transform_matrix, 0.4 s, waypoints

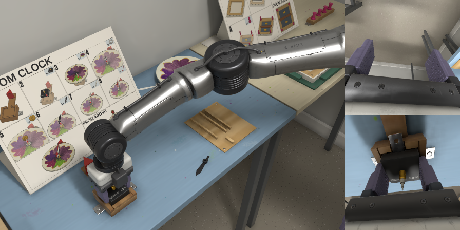R 623 -550 45, 0 0 -100, -100 -1 0, 55. L 447 -40 263, 0 0 -100, 0 -100 0, 94. Base. Camera 880 -57 798, -50 -54 -68, -74 68 1
right matrix: 0.006 -1.000 0.001 0.623 -1.000 -0.006 0.003 -0.550 -0.003 -0.001 -1.000 0.045; gripper: 0.055
left matrix: 1.000 0.000 0.000 0.447 0.000 -1.000 0.000 -0.040 0.000 0.000 -1.000 0.263; gripper: 0.094
base: 0.000 0.000 0.000

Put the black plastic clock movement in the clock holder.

right matrix: 0.006 -1.000 0.000 0.622 -1.000 -0.006 0.003 -0.551 -0.003 0.000 -1.000 0.039; gripper: 0.045
